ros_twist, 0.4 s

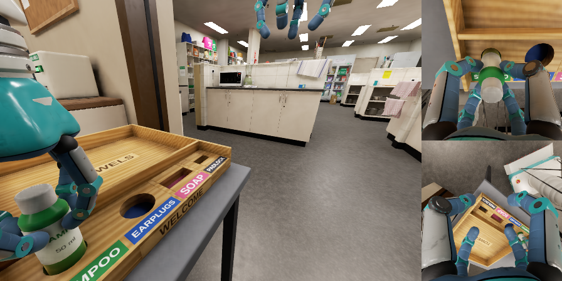R 351 -320 295, -1 0 -100, -36 93 0, 59, tips 0 -37 123, 36 0 123, 0 36 123, -36 0 123. L 325 29 83, 0 0 -100, 95 -31 0, 26, tips 0 23 123, 24 0 123, 0 -17 122, -16 0 122. Base. Camera 157 -48 206, 80 -48 -37, -52 -86 0

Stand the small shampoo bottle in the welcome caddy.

right_twist: {linear: {x: 0.000, y: 0.000, z: 0.000}, angular: {x: 0.00, y: 0.00, z: 0.00}}
right_gripper: {position: 0.060}
right_thumb: {thumb_x: 0.000, thumb_y: 0.000, thumb_z: 0.000}
right_index: {index_x: 0.000, index_y: 0.000, index_z: 0.000}
right_middle: {middle_x: 0.000, middle_y: 0.000, middle_z: 0.000}
right_ring: {ring_x: 0.000, ring_y: 0.000, ring_z: 0.000}
left_twist: {linear: {x: 0.002, y: 0.001, z: -0.021}, angular: {x: 0.00, y: 0.00, z: 0.00}}
left_gripper: {position: 0.011}
left_thumb: {thumb_x: 0.000, thumb_y: 0.000, thumb_z: 0.000}
left_index: {index_x: 0.000, index_y: 0.002, index_z: 0.000}
left_middle: {middle_x: 0.000, middle_y: 0.000, middle_z: 0.000}
left_ring: {ring_x: 0.000, ring_y: 0.002, ring_z: 0.001}
cmd_vel: {linear: {x: 0.000, y: 0.000}, angular: {z: 0.000}}
